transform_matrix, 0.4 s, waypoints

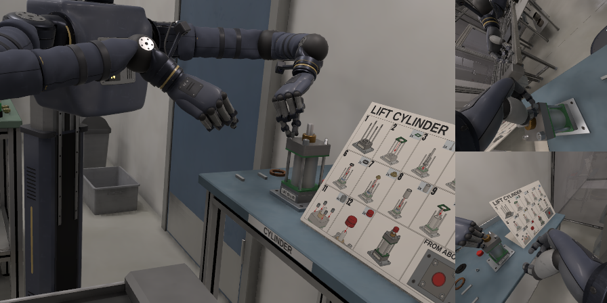R 494 -64 206, 12 70 -71, 99 -17 0, 11, tips 15 28 124, 15 65 125, 6 43 74, -10 40 66, -21 39 59. L 551 141 168, 33 -9 -94, 27 96 0, 1, tips 16 -36 124, 16 -58 126, 7 -45 62, -10 -43 56, -22 -42 51. Base. Camera 1055 -956 427, -51 82 -26, 84 54 9
right matrix: 0.117 0.986 0.119 0.494 0.696 -0.166 0.698 -0.064 0.708 0.001 -0.706 0.206; gripper: 0.011; thumb: 0.015 0.028 0.124; index: 0.015 0.065 0.125; middle: 0.006 0.043 0.074; ring: -0.010 0.040 0.066; little: -0.021 0.039 0.059
left matrix: -0.905 0.271 0.328 0.551 0.255 0.963 -0.090 0.141 -0.340 0.002 -0.940 0.168; gripper: 0.001; thumb: 0.016 -0.036 0.124; index: 0.016 -0.058 0.126; middle: 0.007 -0.045 0.062; ring: -0.010 -0.043 0.056; little: -0.022 -0.042 0.051
base: 0.000 0.000 0.000

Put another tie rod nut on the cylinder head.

right matrix: 0.117 0.986 0.118 0.494 0.696 -0.166 0.698 -0.064 0.708 0.001 -0.706 0.205; gripper: 0.012; middle: 0.007 0.043 0.073; little: -0.022 0.039 0.060
left matrix: -0.670 0.703 0.238 0.551 0.659 0.711 -0.245 0.141 -0.341 -0.007 -0.940 0.168; gripper: 0.000; thumb: 0.016 -0.049 0.120; index: 0.019 -0.043 0.121; ring: -0.010 -0.043 0.055
